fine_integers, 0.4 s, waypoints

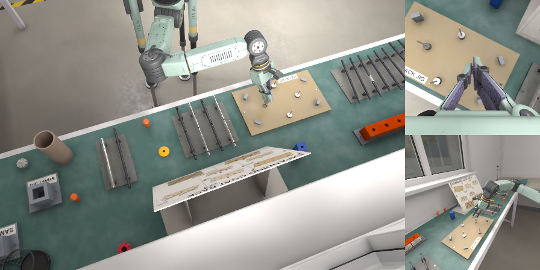R 715 279 87, 42 24 -88, 49 -87 0, 3. Base. Camera 1230 -176 1094, -39 14 -91, 29 96 2
71522,27850,8675,-28284,-7491,-7286,297,0,0,0

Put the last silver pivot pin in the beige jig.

71522,27850,7275,-28251,-7461,-7290,0,50,-25,0
